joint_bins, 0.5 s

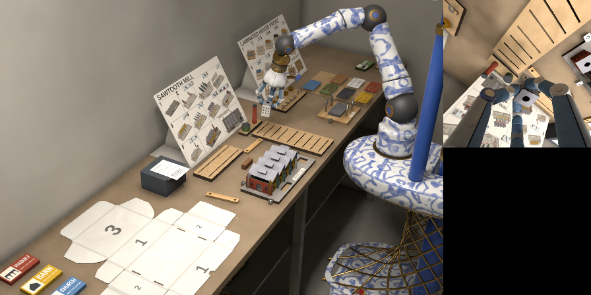R joints 39 35 72 102 -45 61 -58, 539 98 145, 23 0 -97, -25 97 -6, 19, tips 0 -3 145, 21 11 146, -22 13 145. Torso joints 515. Base. Camera -356 1882 1180, 45 -72 -53, -85 -52 -1

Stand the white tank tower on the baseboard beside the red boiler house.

139 99 138 176 138 96 167 7 128 128 128 128 128 128 128 128 128 128 128 128 128
